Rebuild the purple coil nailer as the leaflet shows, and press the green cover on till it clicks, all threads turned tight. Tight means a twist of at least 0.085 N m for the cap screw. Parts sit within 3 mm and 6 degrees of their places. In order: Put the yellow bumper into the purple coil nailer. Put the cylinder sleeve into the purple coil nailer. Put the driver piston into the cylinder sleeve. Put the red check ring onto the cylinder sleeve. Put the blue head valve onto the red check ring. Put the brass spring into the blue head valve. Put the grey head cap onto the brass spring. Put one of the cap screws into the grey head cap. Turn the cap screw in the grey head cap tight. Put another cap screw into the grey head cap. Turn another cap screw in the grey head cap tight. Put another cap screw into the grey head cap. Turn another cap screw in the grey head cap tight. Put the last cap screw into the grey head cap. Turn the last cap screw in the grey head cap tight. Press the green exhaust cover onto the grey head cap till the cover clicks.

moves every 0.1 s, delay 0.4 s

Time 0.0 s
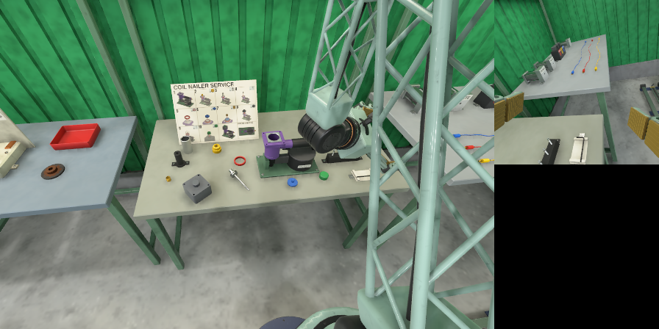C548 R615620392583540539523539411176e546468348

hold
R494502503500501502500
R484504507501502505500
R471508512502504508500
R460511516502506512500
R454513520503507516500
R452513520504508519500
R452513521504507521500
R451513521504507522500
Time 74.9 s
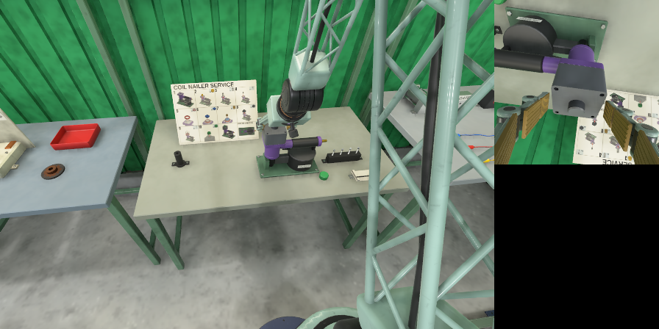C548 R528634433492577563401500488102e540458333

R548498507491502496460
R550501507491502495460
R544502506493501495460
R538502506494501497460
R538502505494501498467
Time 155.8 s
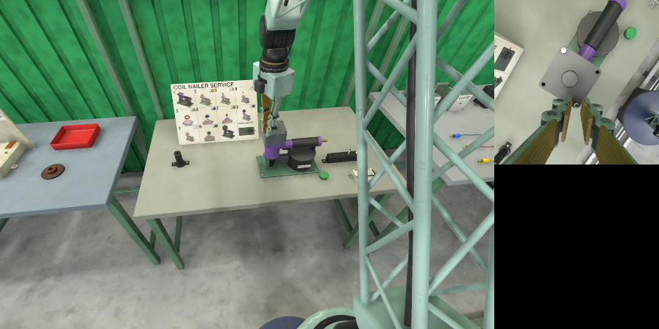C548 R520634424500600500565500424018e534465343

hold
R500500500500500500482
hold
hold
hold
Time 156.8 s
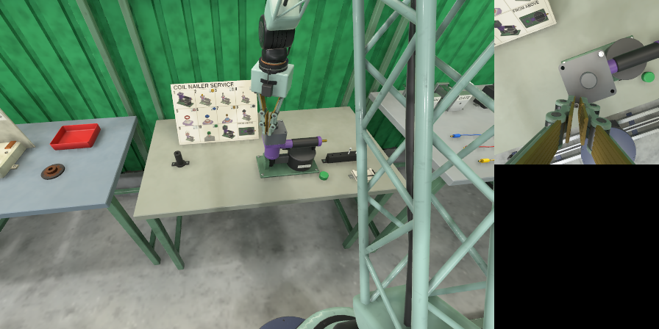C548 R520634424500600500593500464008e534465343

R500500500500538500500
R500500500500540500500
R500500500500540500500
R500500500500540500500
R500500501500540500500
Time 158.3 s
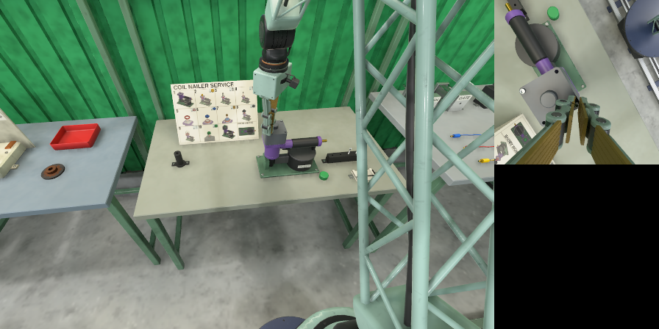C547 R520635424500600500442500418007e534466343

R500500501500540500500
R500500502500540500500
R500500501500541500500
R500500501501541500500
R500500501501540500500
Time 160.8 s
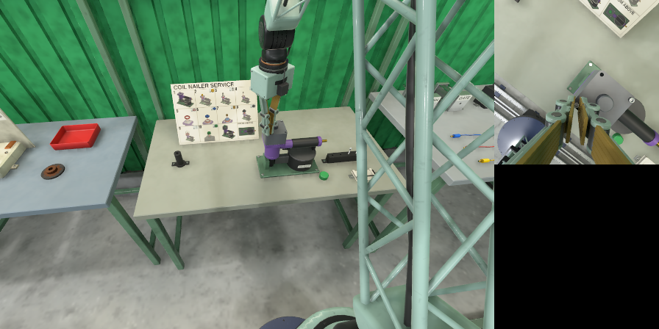C548 R520635424500600499578501563007e534466343

hold
R500500500500499500500
R500500500500486500500
R500500500500469500500
R500500500500461500500
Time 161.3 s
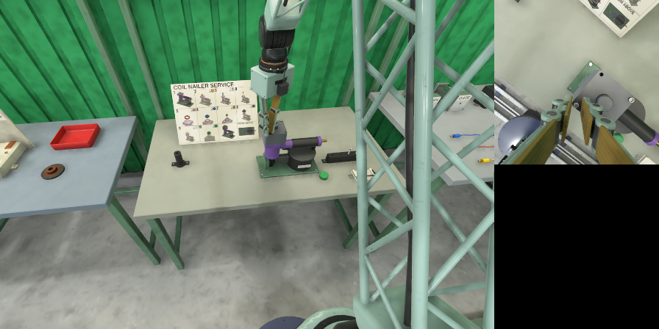C548 R520635424500600499578500563018e534466343

R500500500500459500500
R500500500500460500500
R500500500500460500500
R500500500500459501500
R500500500500459501500
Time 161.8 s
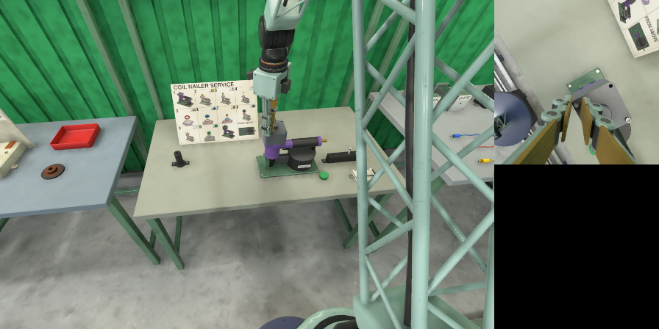C548 R520635424500600500542500591018e534466343

R501500500500460500500
R500500500500460500500
R500500500500460500500
R500500500500459500500
R500500500500459500500
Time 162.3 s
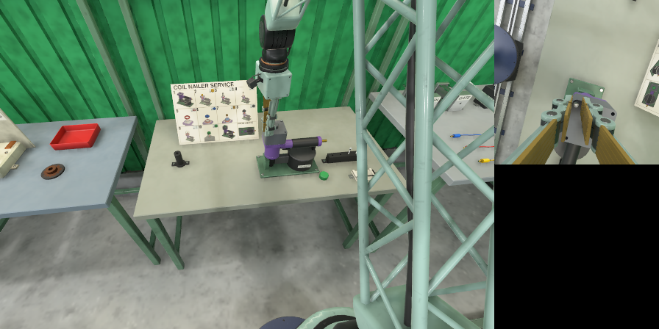C548 R520635424500600500459500591018e534466343

R500500500500460500500
R500500500500460500500
R500500500500459500500
R500500500500459500500
R500500500500460500500
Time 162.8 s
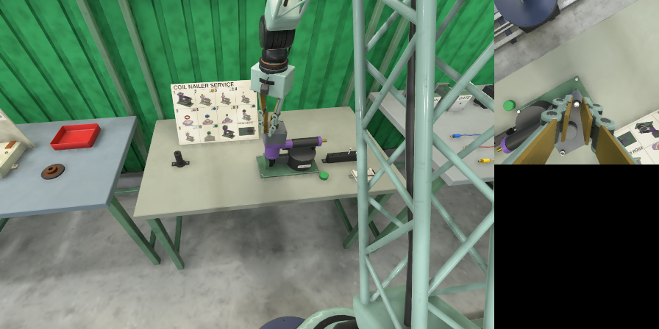C548 R520635424500600500410500544018e534466343

R500500500500460500500
R500500500500460500500
R500500500500460500500
R500500500500459500500
R500500501499459500500
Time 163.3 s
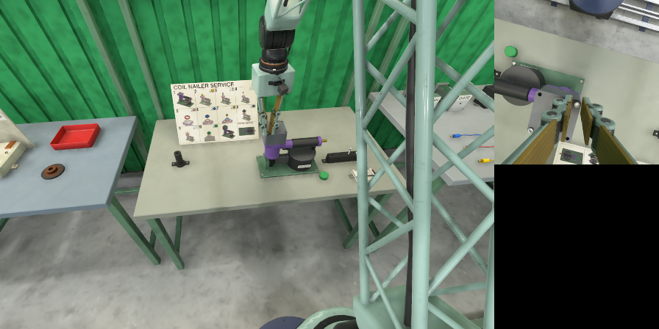C548 R520635424500600500408500461018e534465343

R500500500499460500500
R500500500500460500500
R500500499500460501500
R500500500500459501500
R500500500500459500500
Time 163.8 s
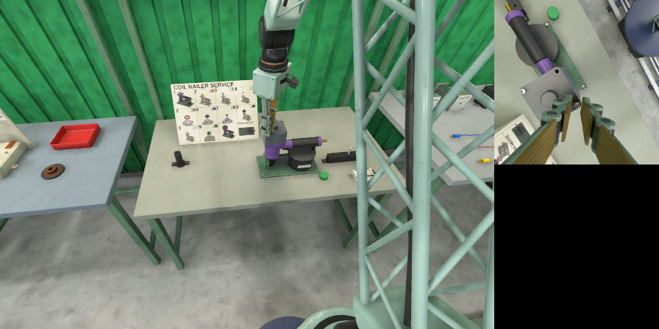C548 R520635424500600499461499408018e534466343

R500500500500460500500
R500500500500460500500
R501500500500460500500
R500500500500459500500
R500500500500459500500
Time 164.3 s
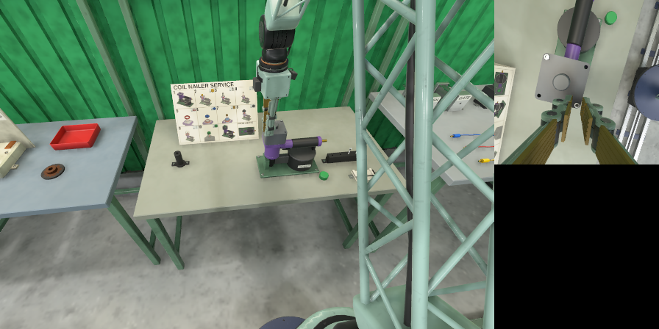C547 R520634424500600499537499407018e534466343

R500500500500462501500
R500499500500477501500
R500500500500492500500
hold
R500500500500501500482
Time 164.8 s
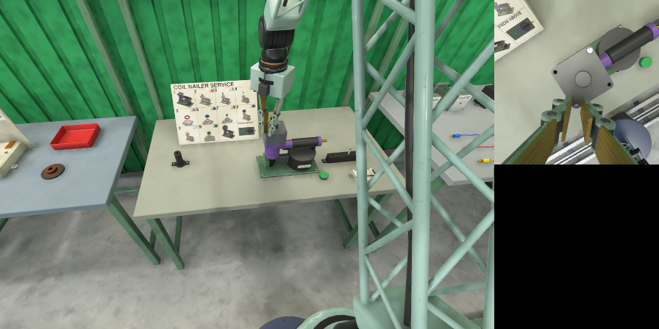C548 R520635424500600499588499452018e534466343

hold
hold
hold
hold
hold
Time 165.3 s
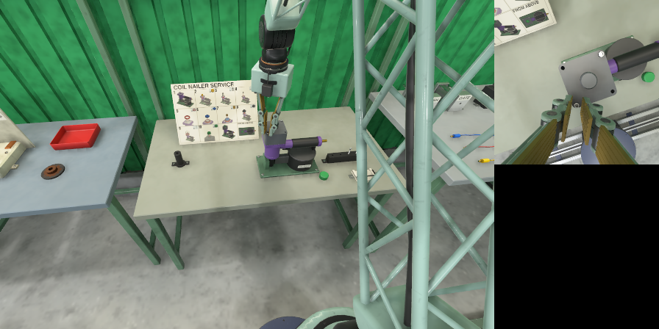C548 R520635424500600500593500464010e534466343

R500500500500503500500
R500500500500517500500
R500500500500532500500
R500500500500539500500
R499500500500541499500
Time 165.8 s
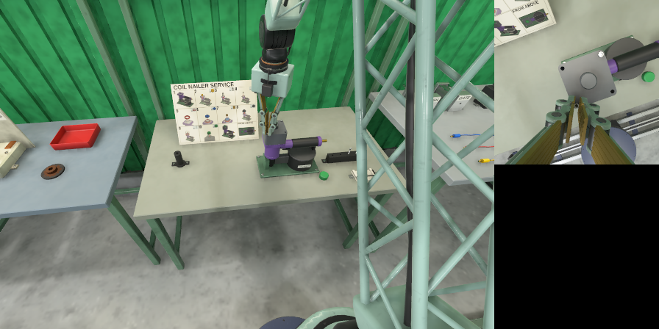C548 R520635424500600500593500463007e534466343

R499500500500541499500
R499500500500540500500
R499500500500540501500
R499500500500541500500
R499500501500541500500
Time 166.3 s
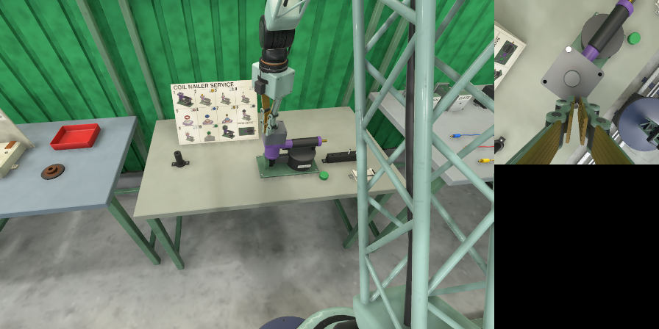C548 R520635424501600499553499415007e534466343

R499500501500540500500
R499500501501540500500
R499500501501540500500
R499500501500540500500
R499500502500540501500
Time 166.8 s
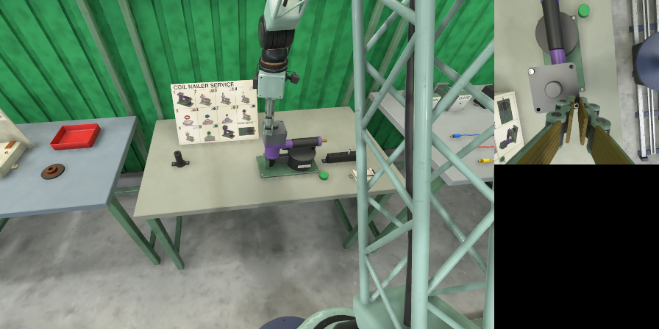C547 R520635424500600499478499402007e534466343

R499500502501541500500
R499500502501541500500
R499500502501541500500
R500500502501540500500
R500500502501540500500
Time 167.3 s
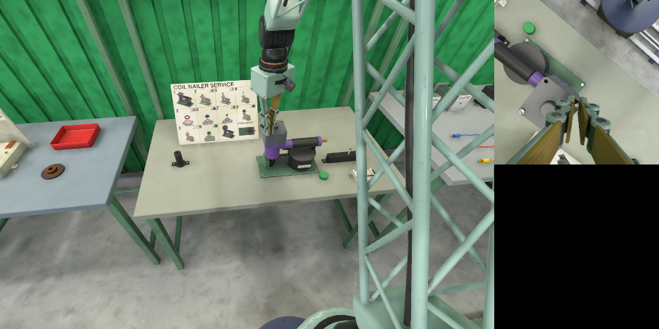C547 R520635424500600499413500452007e534466343

R500500502501540500500
R500500502501541500500
R500500502500541500500
R501500502500540500500
R501500502501540500500
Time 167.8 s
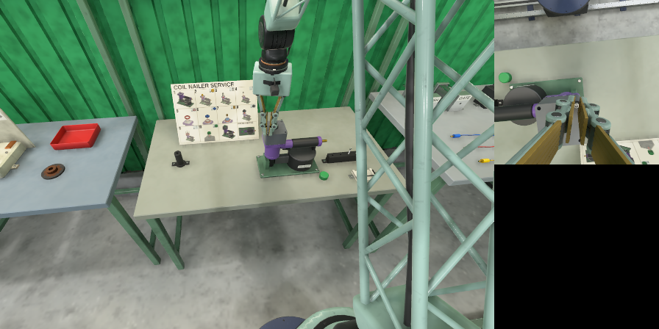C548 R520635424500600499404500526007e534466343

R501500502501541499500
R501500501501541499500
R501500501500540499500
R501500501501540500500
R501500501500540500500
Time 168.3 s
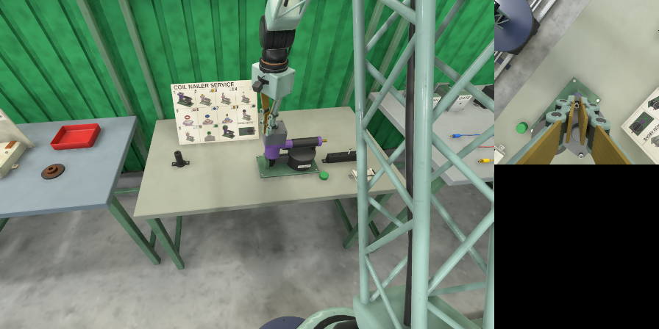C547 R520635424500600499443500582007e534466343

R501500501500541500500
R501500501500541499500
R501500500500540499500
R501500500500540499500
R501500500500536500500
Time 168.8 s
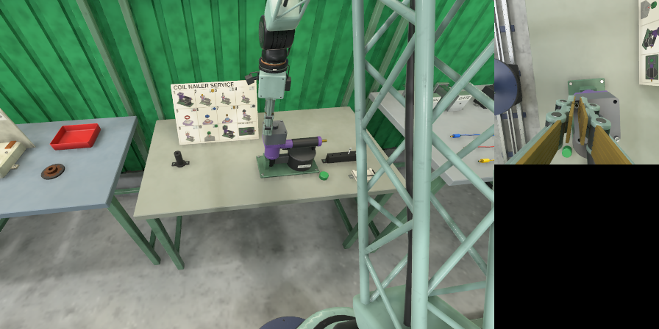C548 R520635424500600499525501597007e534466343

R501500500500520500500
hold
hold
R501500500500500500510
hold
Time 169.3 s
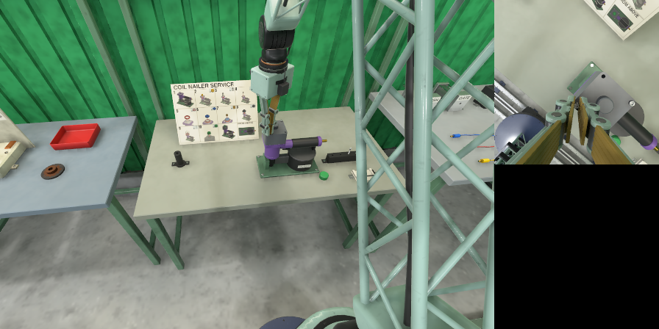C548 R520635424500600499578501563007e534466343

hold
hold
R500500500500499500500
R500500500500487500500
R500500500500471500500
R500500500500462500500
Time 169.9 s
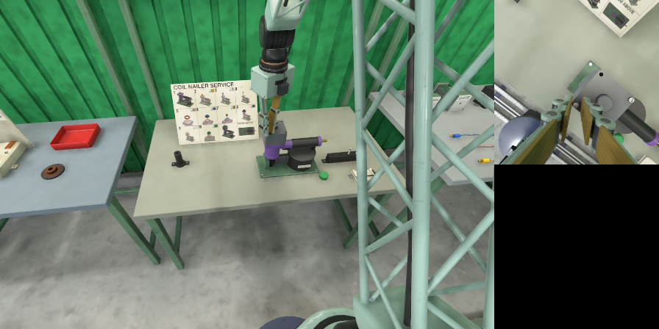C548 R520635424500600499578501562018e534466343

R500500500500459500500
R500500500500459500500
R500500500500460500500
R500500500500460501500
R500500500500459501500
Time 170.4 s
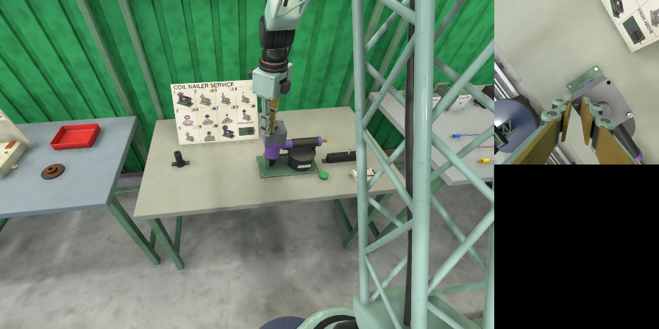C548 R520635424500600499544501590018e534466343

R500500500500459500500
R500500500500460500500
R500500500500460500500
R500500500500460500500
R499500500500459500500
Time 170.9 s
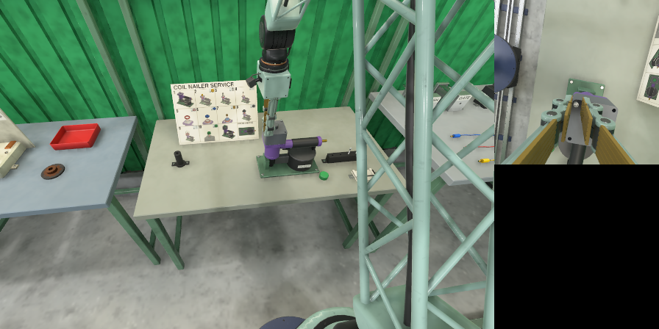C548 R520635424500600500475500597018e534466343

R500500500500459500500
R500500500500460500500
R500500500500460500500
R500500500500459500500
R500500500500459500500
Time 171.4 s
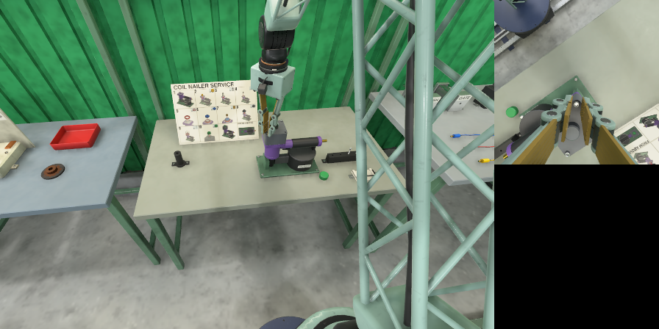C548 R520635424500600500411500545018e534466343

R500500500500460500500
R500500500500460500500
R500500500499460500500
R500500500499459500500
R500500500500459501500
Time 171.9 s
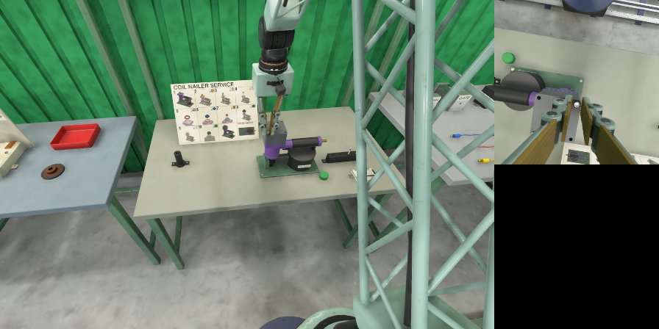C548 R520635424500600500403500478018e534466343

R500500500500460501500
R501500500500460500500
R500500500500460500500
R500500499500460500500
R500500500500460500500
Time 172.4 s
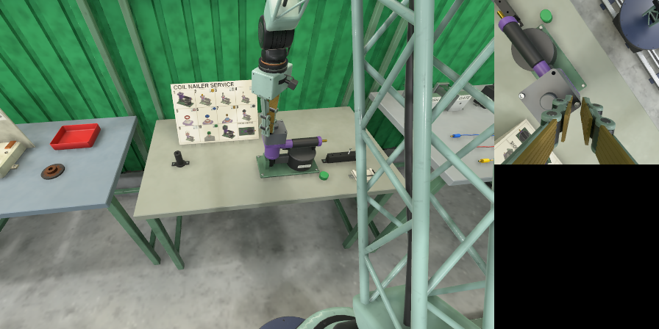C548 R520635424500600499446500416018e534466343

R500500500500459500500
R500500500500459500500
R500500500500459501500
R500500501500460501500
R500500500500460500500
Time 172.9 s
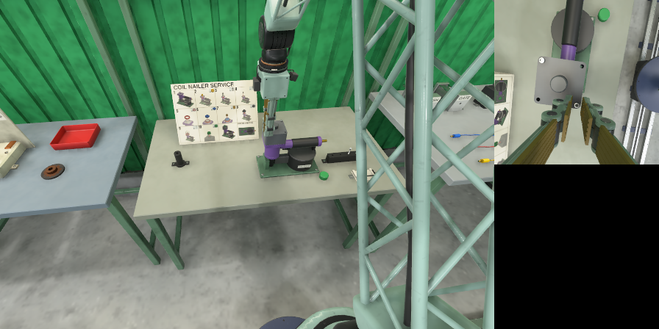C548 R520635424500600499527499404018e534466343

R500500500500461500500
R500500500500475500500
R501500500500491500500
hold
R500500500500501500482
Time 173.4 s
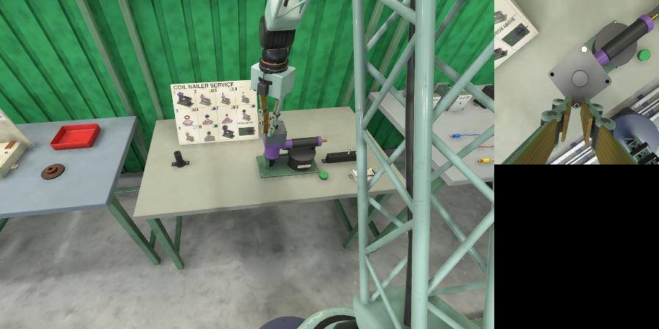C548 R520635424500600500583500444018e534466343

hold
hold
hold
R500500500500502500500
R500500500500515500500
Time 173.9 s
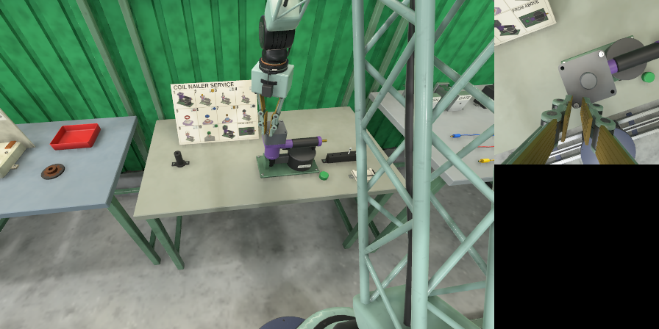C548 R520635424500600500593500464017e534466343

R500500500500531500500
R500500500500538500500
R500500500500539500500
R500500500500540500500
R499500500500540500500
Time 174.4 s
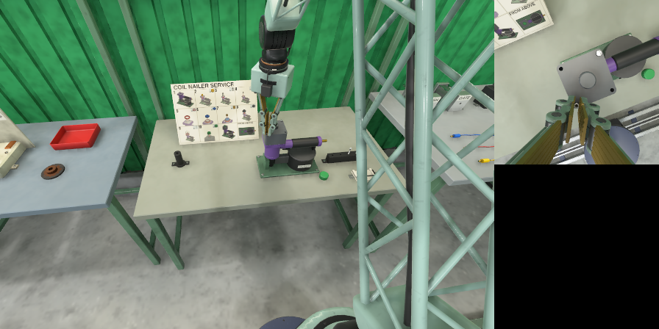C548 R520635424500600500586500449007e534466343

R499500500500539499500
R499500501500539499500
R499500501500540500500
R500500501500540501500
R500500501501539501500
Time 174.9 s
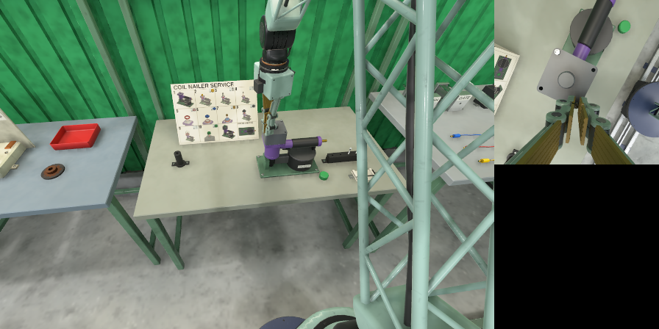C548 R520635424500600500535500406007e534466343

R499500501501540500500
R499500501500540500500
R499500501500539500500
R500500502500539500500
R500500502500540500500
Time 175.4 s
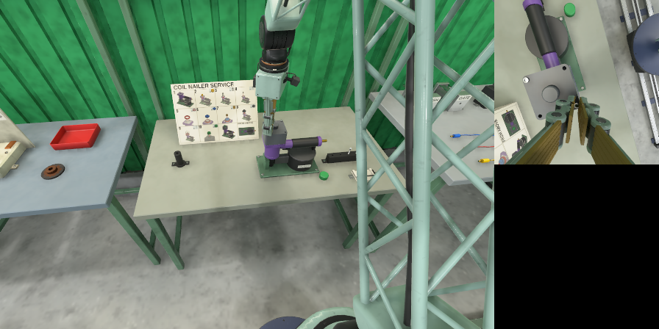C548 R520635424500600499461499408007e534466343

R500500502500540500500
R500500502501539500500
R500500502501539499500
R500500502501540499500
R500500502501540500500
